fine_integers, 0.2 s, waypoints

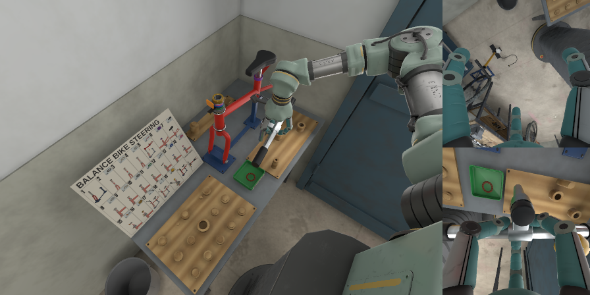R 404 -490 235, 0 -1 -100, -41 -91 0, 31, tips 0 -19 145, 22 13 145, -22 12 146. L 409 348 594, 0 0 -100, 0 -100 0, 142, tips 0 82 147, 71 -41 147, -71 -41 147. Base. Camera 246 47 897, 34 -45 -82, -82 -57 -3
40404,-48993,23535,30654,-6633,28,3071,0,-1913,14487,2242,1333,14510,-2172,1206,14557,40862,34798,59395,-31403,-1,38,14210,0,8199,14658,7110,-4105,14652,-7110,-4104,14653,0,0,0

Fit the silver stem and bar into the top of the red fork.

42258,-42864,32535,30463,-7710,18,1686,0,1251,12411,-1772,-670,11510,1952,-1296,11052,40820,34855,59395,-31413,1,14,14210,0,8202,14656,7110,-4105,14652,-7111,-4104,14652,24,22,3
